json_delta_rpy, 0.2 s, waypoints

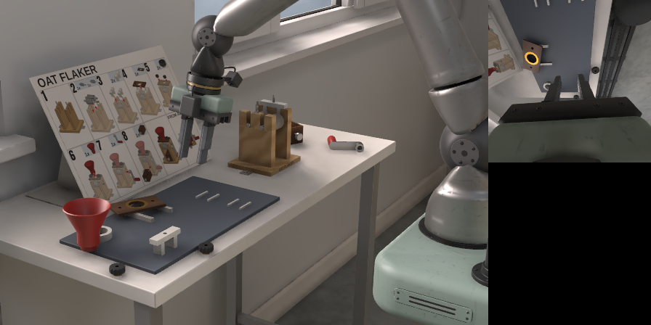R 515 179 156, 9 17 -98, -100 0 -9, 33. Camera -352 1343 647, 51 -79 -33, -84 -55 1

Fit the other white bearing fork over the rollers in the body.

{"arm": {"position": {"x": -12.8, "y": 52.2, "z": -29.8}, "rotation": {"roll": 6.1, "pitch": 3.9, "yaw": 0.9}}}
